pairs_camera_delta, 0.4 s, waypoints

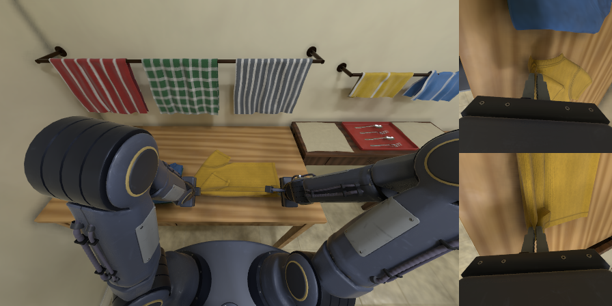R 229 177 687, 1 27 96, 0 -96 27, 4. L -159 175 687, 0 27 96, 1 -96 27, 4. Base. Head 0 49. Camera 1502, 0 -66 -75

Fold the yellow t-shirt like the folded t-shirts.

R: position x=+0 y=+32 z=-2 rotation rx=-0.3 ry=-0.1 rz=+0.2 grip=-1 | L: position x=+0 y=+32 z=-3 rotation rx=-0.5 ry=+0.0 rz=+0.1 grip=-4 | base forward=+1 left=+0 turn_left=+0.0 | head pan=-0.1 tilt=+0.0
